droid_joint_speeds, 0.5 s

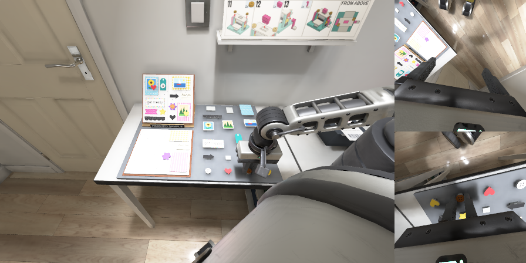R joints 87 98 -121 141 -117 69 -95, 219 -335 838, 0 0 -100, 60 80 0, 19. L joints 144 26 -112 89 -43 97 -124, 389 110 1228, 0 0 -100, 0 100 0, 110. Torso joints 413. Base. Head -35 46. Camera 106 -46 1287, 57 -40 -72, -57 -82 0

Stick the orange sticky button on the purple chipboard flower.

[0.06, -0.74, 0.18, -0.19, 0.25, 0.08, 0.49, 0.87, 0.00, 0.00, 0.00, 0.00, 0.00, 0.00, 0.00, 0.00, 0.000, 0.000, 0.000, 0.000, 0.00, 0.00]
